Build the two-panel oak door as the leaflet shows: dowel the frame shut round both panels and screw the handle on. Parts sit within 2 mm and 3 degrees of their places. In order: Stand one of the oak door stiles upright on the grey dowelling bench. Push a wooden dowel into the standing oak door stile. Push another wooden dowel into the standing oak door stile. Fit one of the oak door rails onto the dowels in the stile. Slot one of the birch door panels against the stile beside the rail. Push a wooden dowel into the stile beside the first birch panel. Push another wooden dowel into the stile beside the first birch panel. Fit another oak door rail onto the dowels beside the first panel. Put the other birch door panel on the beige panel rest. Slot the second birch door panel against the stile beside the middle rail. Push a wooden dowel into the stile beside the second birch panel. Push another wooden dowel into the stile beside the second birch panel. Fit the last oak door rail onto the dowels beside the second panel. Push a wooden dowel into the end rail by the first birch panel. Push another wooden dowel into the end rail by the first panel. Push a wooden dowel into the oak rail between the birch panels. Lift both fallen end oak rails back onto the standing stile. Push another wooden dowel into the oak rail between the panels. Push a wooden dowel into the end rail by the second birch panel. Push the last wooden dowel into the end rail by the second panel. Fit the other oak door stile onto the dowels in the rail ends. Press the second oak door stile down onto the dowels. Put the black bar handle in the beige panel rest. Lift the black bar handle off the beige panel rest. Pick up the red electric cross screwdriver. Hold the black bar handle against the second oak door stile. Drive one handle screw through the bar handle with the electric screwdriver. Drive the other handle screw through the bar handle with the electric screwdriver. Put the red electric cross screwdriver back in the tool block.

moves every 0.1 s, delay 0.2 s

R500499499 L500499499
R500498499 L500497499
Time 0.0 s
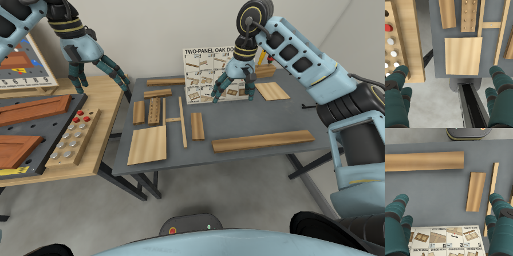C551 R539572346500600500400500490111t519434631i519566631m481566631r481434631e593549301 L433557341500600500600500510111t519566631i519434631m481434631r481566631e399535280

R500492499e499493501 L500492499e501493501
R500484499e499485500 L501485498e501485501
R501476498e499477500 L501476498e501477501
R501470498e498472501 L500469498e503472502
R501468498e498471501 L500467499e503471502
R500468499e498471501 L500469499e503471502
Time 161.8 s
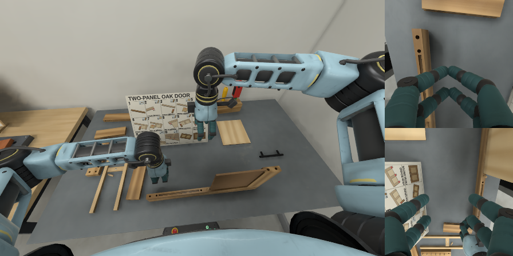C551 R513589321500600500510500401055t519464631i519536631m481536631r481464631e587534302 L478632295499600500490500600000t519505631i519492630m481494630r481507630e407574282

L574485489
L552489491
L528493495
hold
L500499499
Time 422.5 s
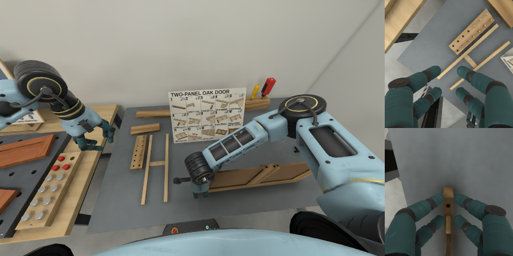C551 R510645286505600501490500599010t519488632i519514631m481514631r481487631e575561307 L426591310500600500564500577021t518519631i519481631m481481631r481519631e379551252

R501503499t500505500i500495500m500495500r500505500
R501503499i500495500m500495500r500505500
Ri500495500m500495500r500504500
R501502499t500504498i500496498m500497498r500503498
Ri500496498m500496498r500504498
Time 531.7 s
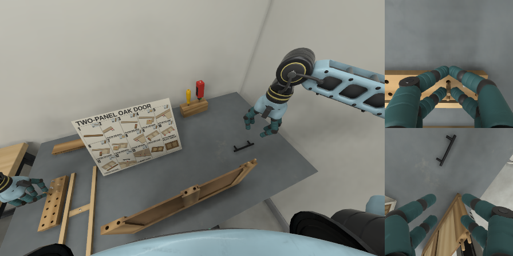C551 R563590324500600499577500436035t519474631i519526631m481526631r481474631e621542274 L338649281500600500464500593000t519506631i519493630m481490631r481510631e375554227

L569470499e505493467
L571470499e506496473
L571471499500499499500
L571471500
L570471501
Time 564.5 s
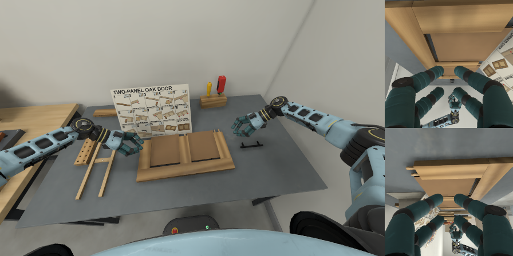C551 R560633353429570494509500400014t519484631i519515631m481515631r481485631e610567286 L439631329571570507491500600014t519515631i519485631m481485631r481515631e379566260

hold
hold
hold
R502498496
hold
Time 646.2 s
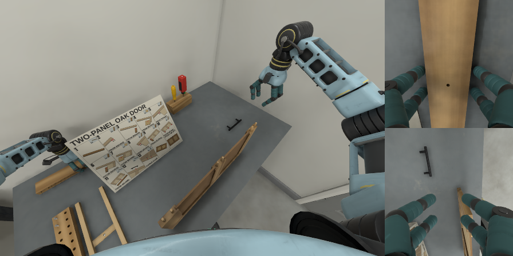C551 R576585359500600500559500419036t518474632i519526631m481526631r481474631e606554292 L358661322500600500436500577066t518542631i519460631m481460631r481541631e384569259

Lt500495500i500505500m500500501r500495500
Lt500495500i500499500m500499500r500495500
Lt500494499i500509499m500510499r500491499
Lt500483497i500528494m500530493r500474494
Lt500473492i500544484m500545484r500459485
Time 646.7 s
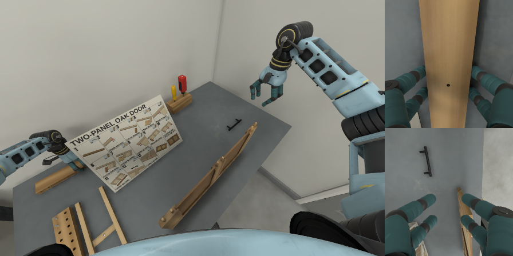C551 R576585359500600500559500419036t518474632i519526631m481526631r481474631e606554292 L358661322500600500436500577056t518535631i519462631m481462631r481536631e384569259

Lt500470490i500546480m500547480r500456481
Li500545481m500545480
hold
Lm500545481
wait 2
L501486499
L501473499
L501459499
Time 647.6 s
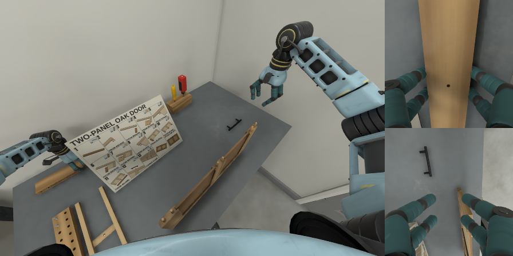C551 R576585358500600500559500419036t518474632i519526631m481526631r481474631e607554292 L358661322500600500436500577051t518534631i519466631m481466631r481534631e384569259

L502454498
L502463498
hold
hold
hold
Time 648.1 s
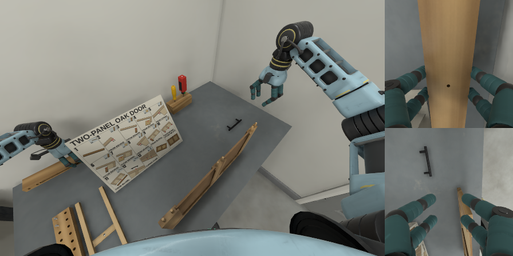C551 R576585358500600500559500419036t518474632i519526631m481526631r481474631e607554292 L358647322499600500436499577051t518534630i519466631m481466631r481534631e380563254

hold
L501497499
L501482499
L501456499
L501432499
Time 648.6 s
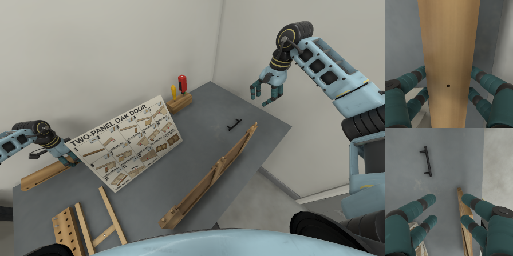C551 R576585358500600500559500419036t518474632i519526631m481526631r481474631e607554291 L358646322500600500436500577051t518534630i519466631m481466631r481534631e380562254

L502420498
L501416498
L501415498
Re499500501 L501415499e500480500
L502415498e501481505
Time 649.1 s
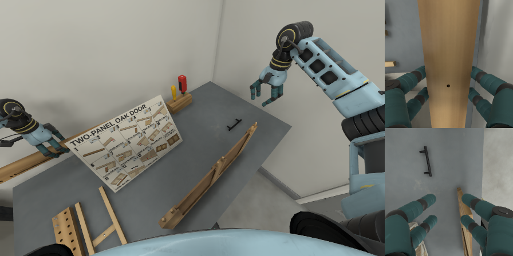C551 R576585358500600500559500419036t518474632i519526631m481526631r481474631e607554292 L358618322499600500436499577051t518534630i519466631m481466631r481534631e377555248

L506418495e502481505
L511422490e501484504
L519432480500500499500e499488494
L528446469e496493482
L538463458e495497468
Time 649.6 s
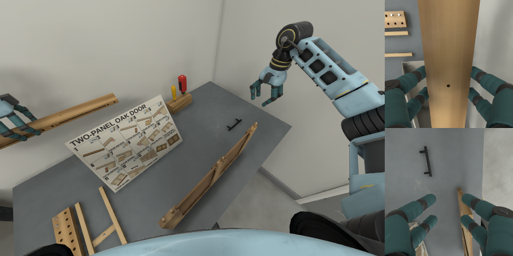C551 R576585358500600500559500419036t518474632i519526631m481526631r481474631e607554292 L360585320499600500436499577051t518534630i519466631m481466631r481534631e377547247

L546478449
L543489454
L529496469
hold
hold
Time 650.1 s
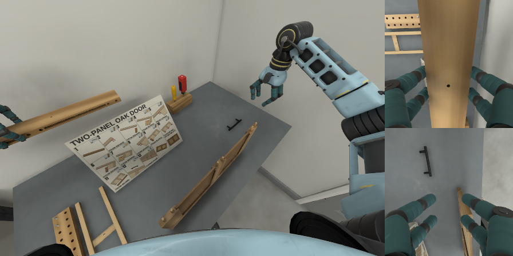C551 R576585359500600500559500419036t518474632i519526631m481526631r481474631e606554292 L375572304499600501436498577051t518534630i519466631m481466631r481534631e375547233

hold
hold
L501497498500500499500
hold
B498500501
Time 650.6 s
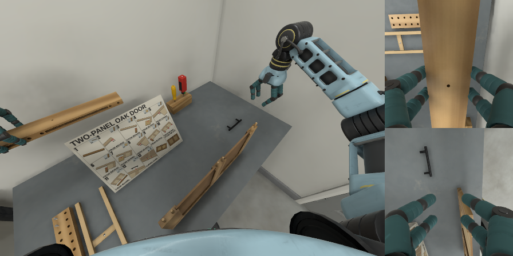C551 R576585359500600500559500419036t518474632i519526631m481526631r481474631e607554292 L377573302500600500436500577051t518534630i519466631m481466631r481534631e375547231

B492501506
B484502512
L501498495 B475503519
B466504525
B458505531
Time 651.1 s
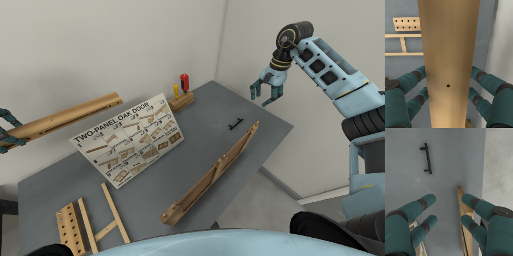C551 R576586358500600499559499419036t518474632i519526631m481526631r481474631e607554290 L377573301500600499436501577051t518534630i519466631m481466631r481534631e374547229

B451506536
B445506541
B440506545
B436506548
Lt500472492m500545480 B432506550
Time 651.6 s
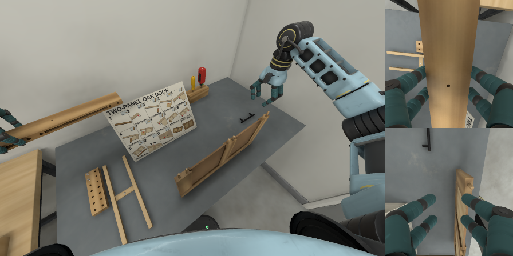C551 R577585358500600500559500419036t518474632i519526631m481526631r481474631e608554292 L377573301500600500436501577051t518534630i519466631m481466631r481534631e375547235

B429506552
B428507554
B429507554
B430507553
B431506551
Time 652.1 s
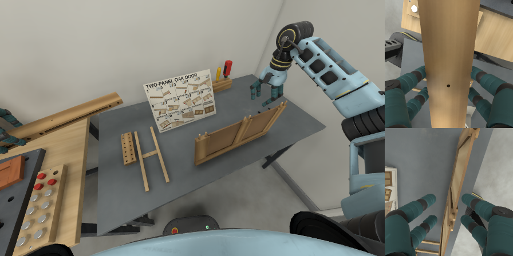C551 R577585359500600500559500419036t518474632i519526631m481526631r481474631e607554292 L377573302500600500436500577051t518534630i519466631m481466631r481534631e375547231

B434506548
B439506545
B445506542
B451505537
B457505532
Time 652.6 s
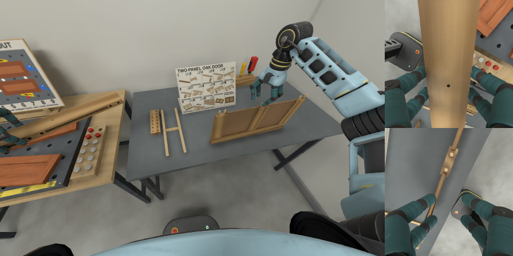C551 R577585359500600500559500419036t518474632i519526631m481526631r481474631e608554294 L377573302500600500436500577051t518534630i519466631m481466631r481534631e375547237

B465504526
B473503520
B482502513
B491502507
hold
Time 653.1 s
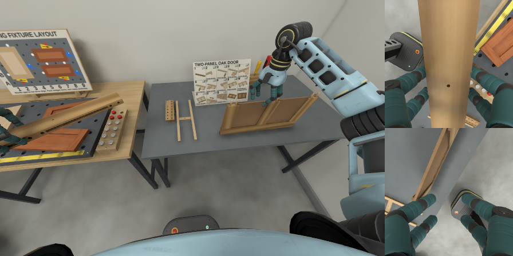C551 R577585359500600500559500419036t518474632i519526631m481526631r481474631e607554294 L377573302500600500436500577051t518534630i519466631m481466631r481534631e375547234

hold
L501498500
hold
hold
hold
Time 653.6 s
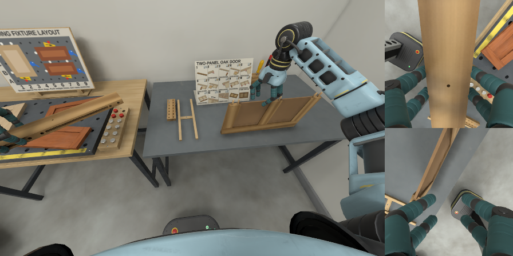C551 R576586359500600500559499419036t518474632i519526631m481526631r481474631e606554291 L377573302500600499436501577051t518534630i519466631m481466631r481534631e375547230

hold
hold
Rt500499500i500501500m500501500r500499500 L526502512502511500500
L551504522503522501500
L571507531504531502500
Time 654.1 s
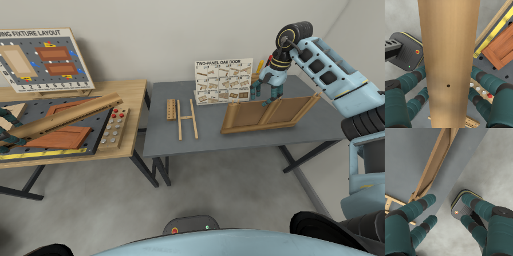C551 R576585359500600500559500419036t518474632i519526631m481526631r481474631e606554292 L377573302500600500436500577051t518534630i519466631m481466631r481534631e375547231

R499499497500498500500 L577507534505534502500
R480493488500488500500e500490501 L578508535505535501500
R458486476500477500500 L578508535505535500500
R442481467500468500500e496477504 L577509534505535499500e517491550
R435479463499465501500e491472506 L576509534506535499500
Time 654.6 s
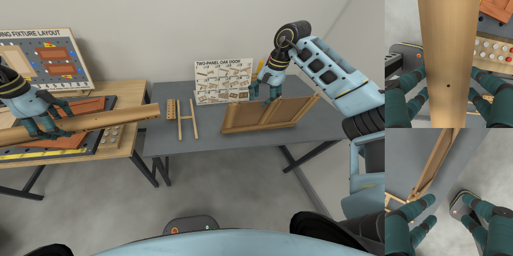C551 R573584357501600500565500424037t518473632i519527631m481527631r481473631e606553292 L405576315498600505476494597051t518534630i519466631m481466631r481534631e376545243

R433479463499464501500e485471510 L576508534506534498500
R434479463499464501500e479473513 L577508535506534498500
R434479463499463501500e475473514 L577508536506534497500
R434479463499463501500e470474515 L577509535506535497500
R434478463499463501500e464475516 L576509535505535497500
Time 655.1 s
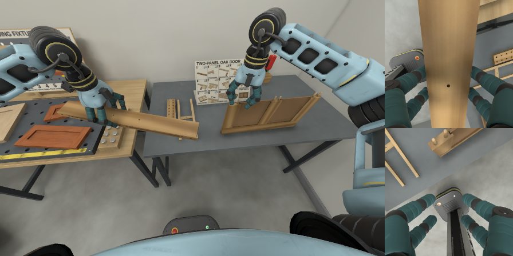C551 R545576343501600501594499465037t518473632i519527631m481527631r481473631e603543294 L438581331502599511526488596051t518534630i519466631m481466631r481534631e386542265

R433478463499464501500e460474515 L576509535505535497500
R433479463499464501500e455478515 L576508535505534496500
R435482466499465500500e451481514 L575508534505534495500
R439491477499469501500 L568507531507531492500
R445503492499475501500 L557506526509527488500
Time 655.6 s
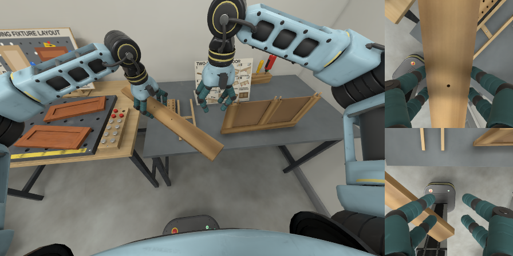C551 R517567328501600500599499517037t518473632i519527631m481527631r481473631e588532300 L470585346512598513568482571051t518534630i519466631m481466631r481534631e405542285

R454520513500484501500 L538505517513520481500
R462531528500491501500 L519503508517513473500
R475527526 L501502500519507466500
R486516515 L489500494520503462500
L485500491521501460500
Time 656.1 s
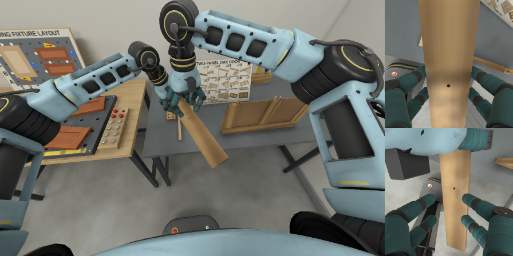C551 R496574331502600498590499544037t518473632i519527631m481527631r481473631e566532306 L489589355544587523578450539051t518534630i519466631m481466631r481534631e410552289

L487500490521500459500
L491501492520500459500
L493501496519500459500
L495502499519500459500
L495503501518499461500
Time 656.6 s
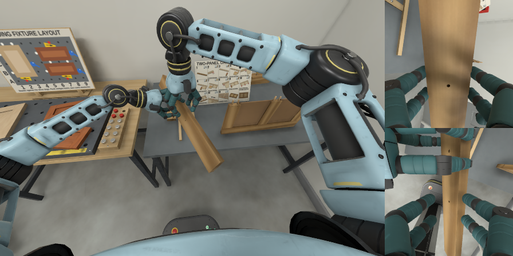C551 R495575333501600499590500545037t518473632i519527631m481527631r481473631e565533307 L487588352583539540535408516051t518534630i519466631m481466631r481534631e393572271

L495503501513498471500
hold
hold
L501499499501499498500
hold
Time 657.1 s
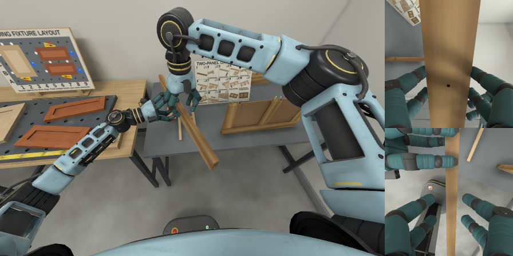C551 R495575333501600499590500544037t518473632i519527631m481527631r481473631e565533307 L485589353590500544500400499051t518534630i519466631m481466631r481534631e399592261

hold
hold
L500499498499500500500
hold
R503499498
L501498499
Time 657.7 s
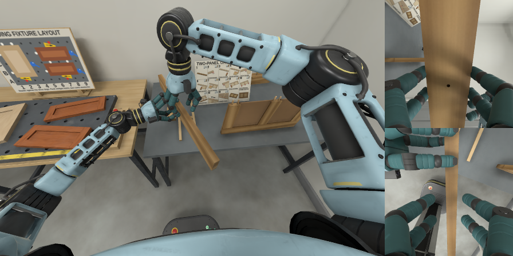C551 R495575333501600499590500544037t518473632i519527631m481527631r481473631e565533307 L485589353590499544500400499051t518534630i519466631m481466631r481534631e400593261

hold
hold
hold
R502508499501500501500
R503516498
R504523498502499501500
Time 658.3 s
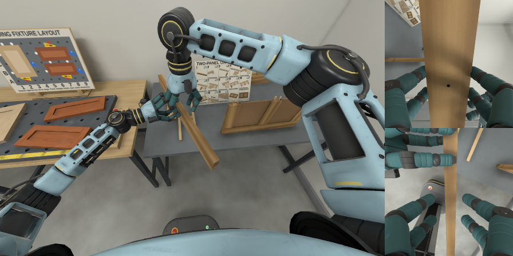C551 R496575333501600499590500545037t518473632i519527631m481527631r481473631e566533307 L485589353590499544500400499051t518534630i519466631m481466631r481534631e400593261

R505524498502499501500
R504517498
hold
R501502498
hold
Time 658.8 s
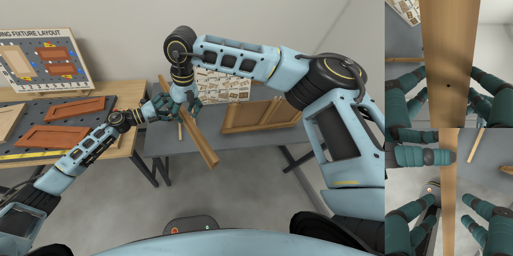C551 R497583333499600502589500545037t518473632i519527631m481527631r481473631e569537307 L485589353590499544500400499051t518534630i519466631m481466631r481534631e400593261

hold
hold
Rt500506500i500495500m500494500r500506500
hold
Rt500506500i500495500m500494500r500506500
Rt500506500i500495500m500494500r500506500
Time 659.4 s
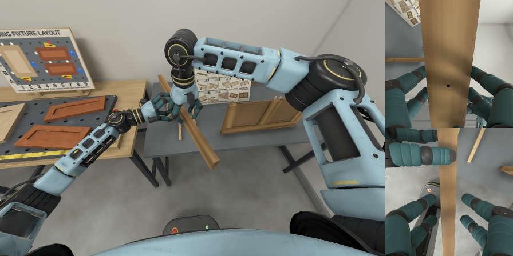C551 R497584333499600502589500545030t518477632i519524631m481523631r481477632e569537307 L485589353590499544500400499051t518534630i519466631m481466631r481534631e400593261

Rt500506500i500495500m500494500r500506500
Rt500506500i500495500m500494500r500506500
Ri500495500m500494500r500506500
Rt500500499i500495500m500497500r500506500
Rt500500499i500495500m500499499r500501499
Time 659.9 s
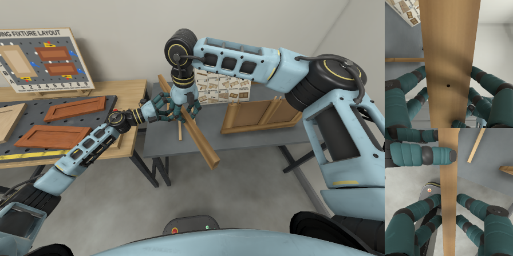C551 R497584333499600502589500545017t518484632i519518631m481517632r481483632e569537307 L485589353590499544500400499051t518534630i519466631m481466631r481534631e400593261

Rt500513495i500485494m500482493r500517493
Rt500524489i500470483m500468482r500532481
Rt500530483i500461472m500459471r500542470
Rr500541471
hold
Rt500528484
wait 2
L501500498t500486498i500525494m500525494r500476495
Lt500501500i500501500m500499500r500499500
Lt500502500i500498500m500498500r500502500
Lt500504500i500496500m500496500r500504500
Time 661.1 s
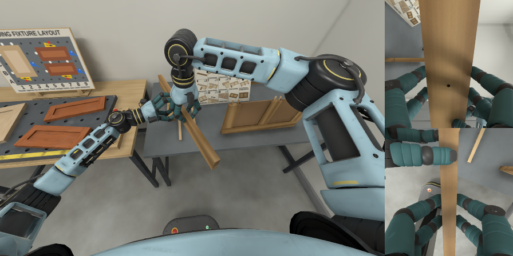C551 R497584333499600502589500545012t518486630i519514631m481514631r481486631e569537307 L485589353590499544500400499052t518534631i519465631m481465631r481534631e400593261

Lt500510500i500491500m500491500r500510500
Lt500510500i500489500m500489500r500511500
L500499499i500492500m500493500r500508500
Li500497500r500503500
hold
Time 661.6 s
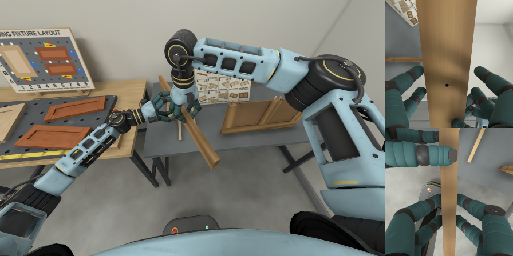C551 R497584333500600501589500545012t518486630i519514631m481514631r481486631e569538307 L485589353590499544499400499074t518545631i519455631m481455631r481544631e400593261

Lm500501500
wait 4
L494498495500500501500
L480495489499500503500
L470490485496500509500
L467482486492500516500
L470474490488500523500
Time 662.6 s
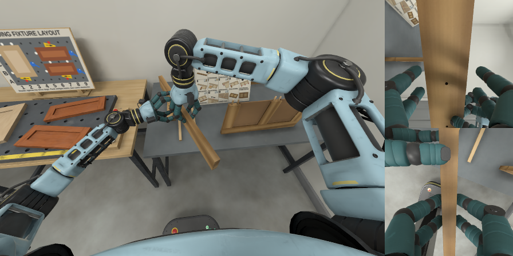C551 R497584333499600501589500545012t518486630i519514631m481514631r481486631e569538307 L481588351590501544501400500077t518546631i519453631m481454631r481546631e395590258

Rt500528485i500461472 L474468495485499529500
R500498499500507501500 L475467497481497530500
R497497497500518501500 L475469495479493527500
R494495495500529501500 L475474490477488521500
R492495494501534500500 L474479484476483516500
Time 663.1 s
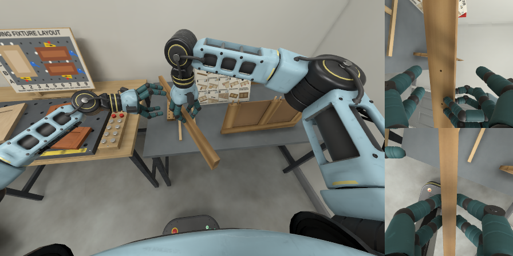C551 R496584333499600501591500542012t518486631i519514631m481514631r481486631e569537307 L469578348582540541535409520077t518547631i519453631m481454631r481546631e384565261

R492494493501536500500 L474483479476480511500
R492495494500536500500 L474486477476478509500
R492495494500537500500 L475487477475478507500
R492495495500537500500 L476488477475478507500
R492494495501537500500 L476488477475478507500
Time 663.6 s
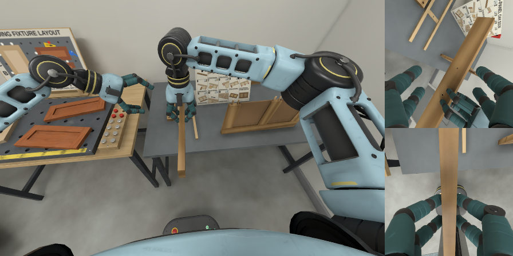C551 R493583331500600501600500499012t518486631i519514631m481514631r481486631e566536307 L458571342562567540543428555077t518547631i519453631m481454631r481546631e382556259

R492494494501536500500e491491498 L476489477475478507500
R492494494501536500500e490492498 L476488477475478507500
R492494493501536501500e491492498 L476488477475479507500
R492495494500536501500e491493498 L476489477475479507500
R492495494500537500500 L476489478475479507500
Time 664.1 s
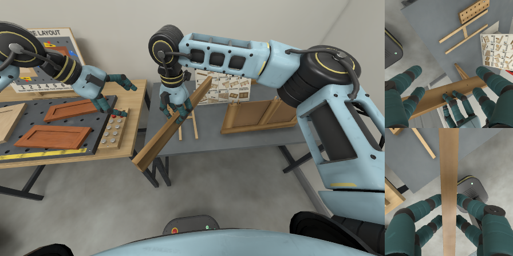C551 R489581329500600500582500443012t518486631i519514631m481514631r481486631e562533307 L445566332541587529522460589077t518547631i519453631m481454631r481546631e382548259

R492495494500537500500 L480494479476480506500
R492495494500537500500 L485501482479483506500
R492494494500536500500 L494512486484487504500
R492494494500536500500 L504525491489492503500
R494495495500530500500 L508527495
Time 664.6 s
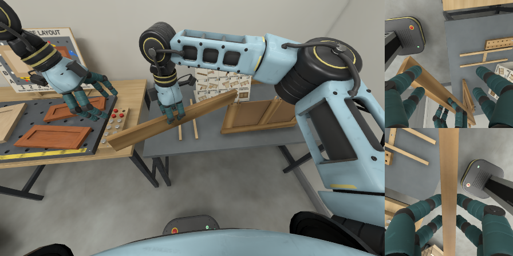C551 R485580327500600500541500409012t518486631i519514631m481514631r481486631e558530306 L435564324527596508496493600077t518546631i519453631m481454631r481546631e383545262

R497497496t500527486i500461471 L507519497497498501500
hold
hold
hold
R501498499500500499500 L502499499
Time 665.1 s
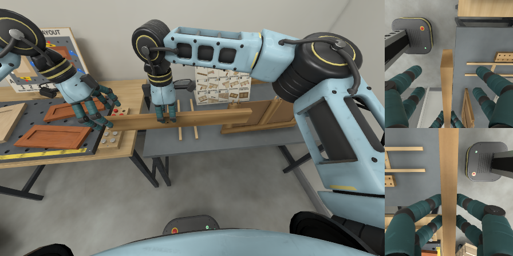C551 R483579326499600500510500400012t518486631i519514631m481514631r481486631e557529305 L436572322524597502490500599077t518546631i519453631m481454631r481546631e383547262

hold
hold
hold
Lt500493500i500506500m500505500r500494500
R502498498 Lt500487500i500512500m500511500r500488500
Lt500487500i500512500m500512500r500488500
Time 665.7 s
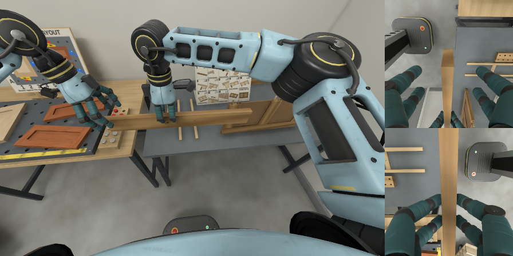C551 R482579326500600499510499400012t518486631i519514631m481514631r481486631e556529305 L436572322524597502490500599077t518546631i519453631m481454631r481546631e383547262

Lt500488500i500512500m500511500r500488500
Lt500495500i500511500m500510500r500494500
Lt500495500i500505500m500505500r500495500
Lt501500500i500501500m500502500r500499500
Lt500493499i500510498m500510498r500488498
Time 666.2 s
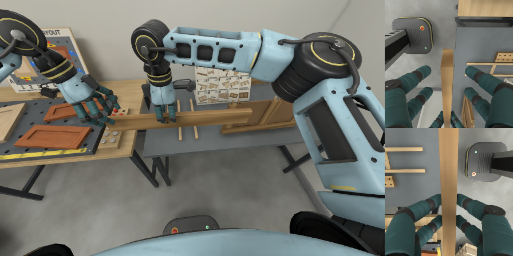C551 R482579326500600500510500400012t518486631i519514631m481514631r481486631e556529305 L436572322524597502490500599044t518530631i519470631m481469631r481531631e383547262

Lt500498500i500502500m500503500r500497500
Lt500493498i500512497m500512497r500489497
Lt500501501i500498501m500498501r500502501
Lt500502501
Li500495501r500505501
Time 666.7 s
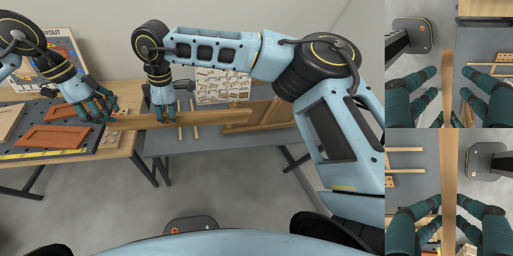C551 R482579326500600500510500400012t518486631i519514631m481514631r481486631e556529305 L436572322524597502490500599033t518525630i519476631m481476631r481524630e383547262

Lm500497500
hold
Ri500460470 Li500499500
hold
L502503498501500497500
L504509497502501491500
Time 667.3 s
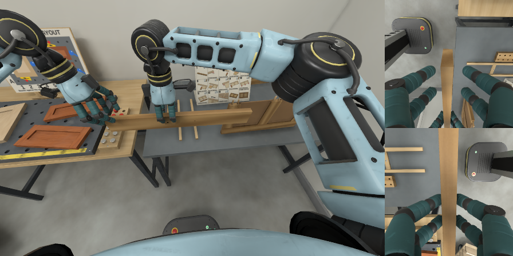C551 R482579326500600499510500400012t518486631i519514631m481514631r481486631e556529305 L436572322524597502490500599037t518527631i519473631m481473631r481527631e383547262

L505516497502501488500
L504519497502501489500
L503517498501500493500
L502510498501500496500
hold
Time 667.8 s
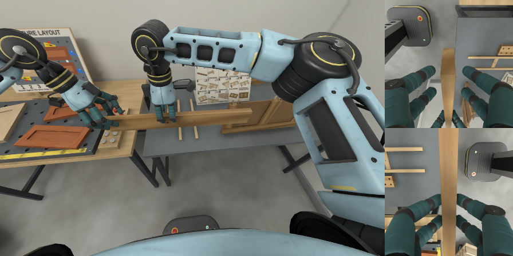C551 R482579326500600500510500400012t518486631i519514631m481514631r481486631e557529305 L438578322536593504491499600037t518527631i519473631m481473631r481527631e381550257

hold
hold
hold
L501499499t500495500i500505500m500505500r500495500
hold
Lt500495500i500505500m500505500
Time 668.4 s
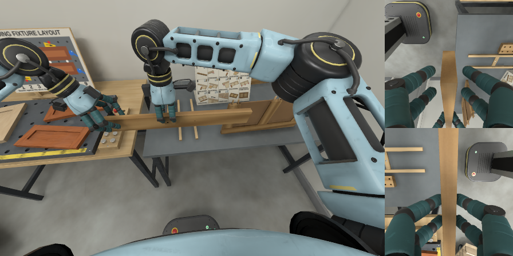C551 R482579326500600500510500400012t518486631i519514631m481514631r481486631e556529305 L438579322538592504491499600036t518526631i519474631m481474631r481527631e380551256

Lt500495500i500505500m500505500r500495500
Lt500495500i500505500m500505500r500496500
Lt500495500i500505500m500505500r500496500
Lt500495500i500505500m500505500r500496500
Lt500495500i500505500m500505500r500496500
